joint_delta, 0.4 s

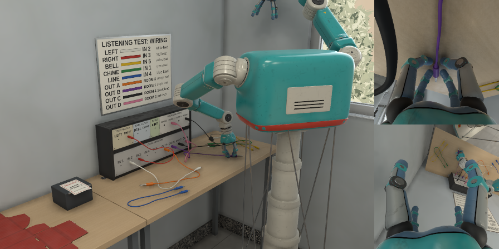R joints 136 28 -87 29 124 -114 -62, 480 -90 1487, 14 10 -98, -17 98 7, 126, tips 0 -73 123, 72 0 123, 0 72 123, -72 0 123. L joints 56 34 -91 90 68 -53 -81, 372 117 775, -4 -19 -98, 88 46 -13, 24, tips 0 19 123, 19 0 123, 0 -19 123, -19 0 123. Torso joints 550. Base. Camera -1316 776 1485, 93 -23 -29, -24 -97 -1

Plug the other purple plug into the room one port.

R500498500497500499499500m500500500 L498499499497502502496489t500492500i492500500m500503500r503500500 B500500500
